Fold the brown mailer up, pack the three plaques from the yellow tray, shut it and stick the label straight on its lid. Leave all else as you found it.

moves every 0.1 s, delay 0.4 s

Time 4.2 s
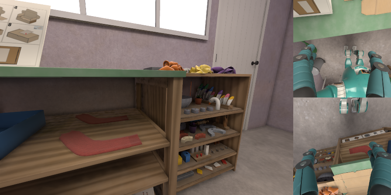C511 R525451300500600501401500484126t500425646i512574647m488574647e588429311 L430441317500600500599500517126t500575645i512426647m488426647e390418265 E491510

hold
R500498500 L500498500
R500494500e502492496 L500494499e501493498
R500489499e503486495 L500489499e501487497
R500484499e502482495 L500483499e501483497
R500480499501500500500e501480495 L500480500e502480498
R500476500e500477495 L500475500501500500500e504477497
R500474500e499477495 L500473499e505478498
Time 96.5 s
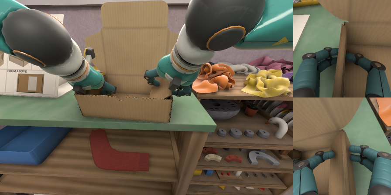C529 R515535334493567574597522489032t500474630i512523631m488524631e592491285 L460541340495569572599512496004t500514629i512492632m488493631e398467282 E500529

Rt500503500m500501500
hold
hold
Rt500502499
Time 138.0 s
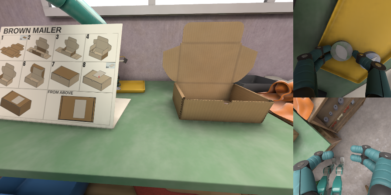C524 R615511261514596524567508426036t500473630i512526631m488526631e611451173 L455544402500600500551500414051t500534646i512466647m488466646e430455338 E546524

L500499499
L500492499
L500483500
L500478500
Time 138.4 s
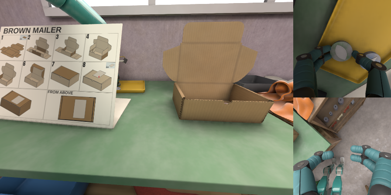C524 R615511261514596524567508426036t500473630i512526631m488526631e611451173 L455544402500600500551500414049t500532645i512466646m488467646e430455338 E546524

L500479500
L500487500
hold
hold
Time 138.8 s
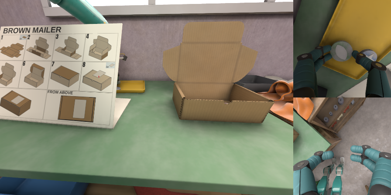C524 R615511261514596524567508426036t500473630i512526631m488526631e611451173 L455538402500600500551500414049t500532645i512466647m488467646e428453337 E546524

hold
L516486490500497500500
L531473479500494500500e497479494
L538471471500494500500e497477493
L537479465499495500500e496483494
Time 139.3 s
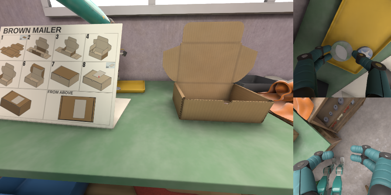C524 R615511261514596524567508426036t500473630i512526631m488526631e611451173 L455535402500600500551500414049t500532645i512466647m488467646e428451337 E546524

L537484460499496500500e495486495
L537488456500496500500e497488496
L538489454500496500500e502489498
Re501503500 L537490454499496500500e506490498
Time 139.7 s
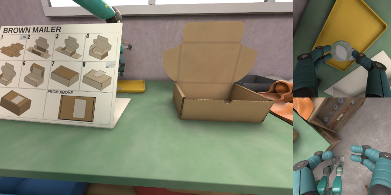C524 R615511261514596524567508426036t500473630i512526631m488526631e611451173 L466526394500600500556500417049t500532645i512466647m488467646e427445335 E546524

L535491451499495500500e508491499
L531492450499495500500e508492499
L530492449e510489498
L529499450499502500500e519491501
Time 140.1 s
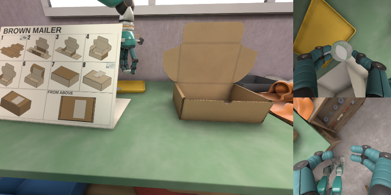C524 R615511261515596524567508426036t500473630i512526631m488526631e611452173 L484520374500600501562501421049t500532645i512466647m488467646e427439333 E546524

L532503460499512500500e526493503
L537505471499522500500
L543507484499527500500
L552507493500528500500
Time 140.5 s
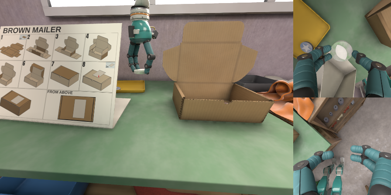C524 R615510261515596524567508426036t500473630i512526631m488526631e611451173 L497517355500600501565500424049t500532645i512466647m488467646e430435332 E546524

L559505496500524500500
L563504495500521499500e560507496
L564504495500520499500
L563506495500519499500
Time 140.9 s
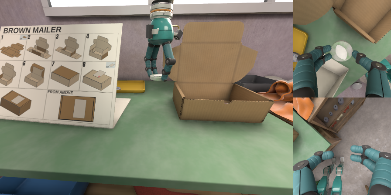C524 R615511261514596524567508426036t500473630i512526631m488526631e611452173 L516519341500600500538500407049t500532645i512466647m488467646e450434335 E546524

L551519496500515499500
L536534498501511499500
L518543500501506499500
L505542500
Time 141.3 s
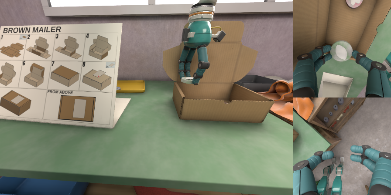C524 R615511261515596524567508426036t500473630i512526631m488526631e611451173 L543521340500600500506500400049t500532645i512466647m488467646e476439332 E546524

L499531501
L499517501
L500510501e503502499
L499510500
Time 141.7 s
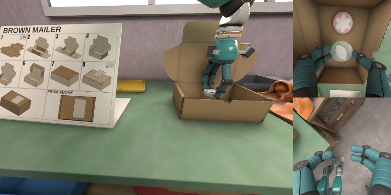C524 R615511261514596524567508426036t500473630i512526631m488526631e611452173 L556533339500600500492500400049t500532645i512466647m488467646e487449330 E546524

hold
hold
hold
L500500500500500500500
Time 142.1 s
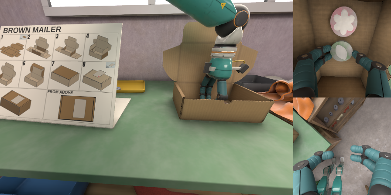C524 R615511261514596524567508426036t500473630i512526631m488526631e611452173 L556544339500600500492500400049t500532645i512466647m488467646e489454330 E546524

hold
hold
hold
Lt500491498i500509498m500506499
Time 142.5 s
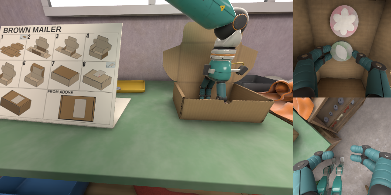C524 R615511261514596524567508426036t500473630i512526631m488526631e611451173 L556544339501600501492501400049t500532645i512466647m488467646e489454330 E546524

L500501500t500496500i500504500m500502500
Lt500501500i500499500m500499500
L500502499t500502500i500498500m500498500
Lt500503500i500497500m500497500
L500502500499500501500t500504500i500495500m500496500
Lt500509500i500491500m500491500
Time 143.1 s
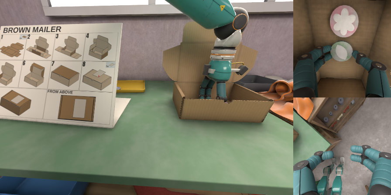C524 R615510261514596524567508426036t500473630i512526631m488526631e611451173 L556544339501600501492501400050t500534646i512466647m488467646e489453330 E546524

Lt500508500i500490500m500490500
L499502500500500500500t500505500i500490500m500490500
Li500492500m500492500
Li500493500
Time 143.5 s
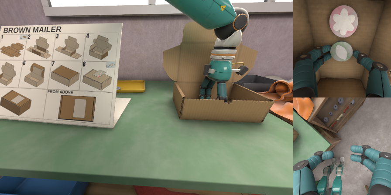C524 R615511261514596524567508426036t500473630i512526631m488526631e611452173 L556544339500600500492500400058t500538646i512463646m488463646e489454330 E546524

L500501501
L500500501i500497501m500498501
L500494501t500499500i500499501m500500501
L499486501t500495499i500505500m500505500
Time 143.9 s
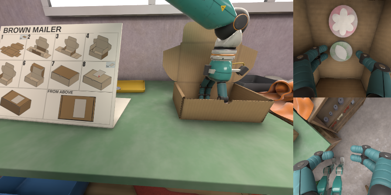C524 R615511261514596524567508426036t500473630i512526631m488526631e611451173 L556544339500600500492500400071t500543646i512456646m488455646e489454330 E546524

L498470500t500491499i500509500m500509500
L494456500t500501500i500501500m500501500
L478455502500497500500i500501500m500501500
L457463504500494500500m500499500
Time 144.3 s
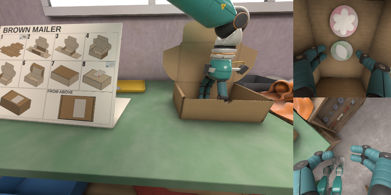C524 R615511261514596524567508426036t500473630i512526631m488526631e611451173 L556542339500600500492500400073t500543645i512452647m488454647e489453330 E546524

L443476505499486501500i500501500e445473510
L437488505499479501500i500501500e444479507
L434494505499475501500t500501500e439483504
L435494505500474500500e439490501
